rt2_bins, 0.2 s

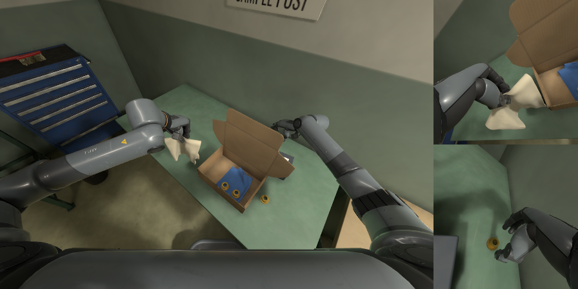R 659 -341 81, 6 3 -100, 88 47 7, 53, tips 17 12 124, 27 82 125, 6 82 124, -16 82 121. L 501 130 243, 0 0 -100, -91 42 0, 0, tips 12 -37 124, 24 -51 125, 6 -54 126, -13 -48 121. Base. Head 0 52. Camera 125 0 686, 61 0 -79, 0 -100 0

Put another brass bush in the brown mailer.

0 132 129 120 128 128 128 125 128 127 128 128 127 128 128 127 128 128 128 128 128 128 128 128 128 128 255 128 128 128 128 128 128 128 128 128 128 128 128 128 128 128 128 128
